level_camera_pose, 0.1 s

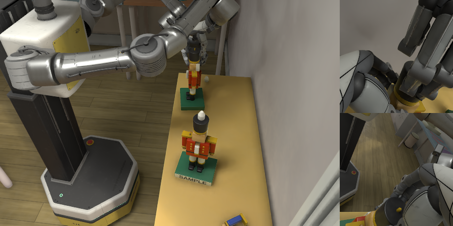R 97 625 1010, 0 100 1, -79 0 61, 43, tips 14 20 134, 26 79 135, 7 80 135, -11 44 67. L 100 687 1019, 2 54 -84, -100 0 -2, 37, tips 14 -24 134, 26 -77 135, 6 -77 135, -11 -46 60. Base. Camera 899, -1 70 72, 100 1 0
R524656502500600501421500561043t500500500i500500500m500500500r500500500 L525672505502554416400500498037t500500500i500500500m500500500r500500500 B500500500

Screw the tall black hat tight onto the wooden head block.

R524656503500600500440500580028t501514498i499495499m500495499r500500497 L525672505502554416400500497022t500460485i498520495m500518494
